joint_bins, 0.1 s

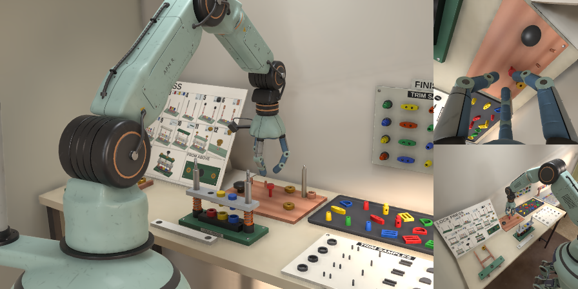R joints 14 39 85 2 50 -3, 541 -140 100, -1 0 -100, 98 -22 -1, 28, tips 0 -22 146, 19 11 147, -19 11 147. Torso joints 288. Base. Camera -826 -505 610, 89 33 -30, 34 -94 -3

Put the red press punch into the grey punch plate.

128 133 125 128 127 132 50 128 128 128 128 128 128 128 128 128 128 128 128 128
